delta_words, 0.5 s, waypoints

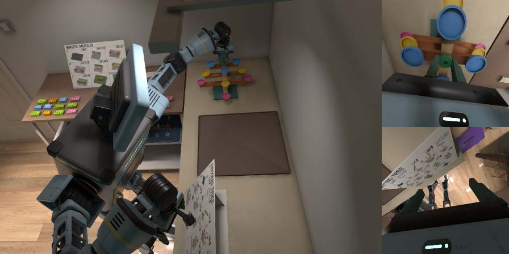R -163 871 368, 0 100 0, -40 0 -92, 110. L 61 1043 1393, -1 100 3, -100 -1 8, 28. Base. Camera 1274, -9 75 66, 99 12 0

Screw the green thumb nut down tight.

R near 1 L left 2 near 1 tipnear 1 cw 22 tipleft 1 close 6 B500500500
